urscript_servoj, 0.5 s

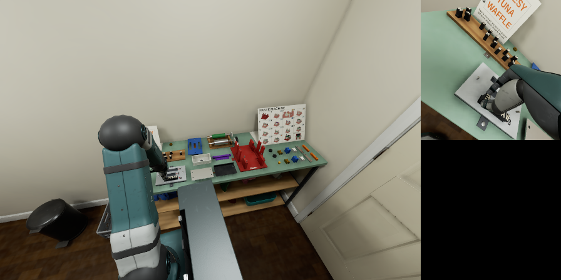R joints 92 34 123 -4 3, 62 -472 43, 4 17 -98, -7 -98 -17, 5, tips 15 32 124, 15 60 126, 6 44 71. Torso joints 637. Base. Head -105 41. Camera -82 92 797, -20 -73 -66, -97 26 0
servoj([1.6027, 0.6020, 2.1418, -0.0744, 0.0494])
rq_move(242)
set_thumb([0.015, 0.032, 0.124])
set_index([0.015, 0.060, 0.126])
set_middle([0.006, 0.044, 0.071])
set_torso([0.637])
set_base([0.000, 0.000, 0.0000])
set_head([-1.8345, 0.7206])

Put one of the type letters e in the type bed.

servoj([1.6025, 0.6006, 2.2455, -0.3153, 0.0496])
rq_move(255)
set_thumb([0.015, 0.035, 0.124])
set_index([0.016, 0.057, 0.126])
set_middle([0.006, 0.043, 0.071])
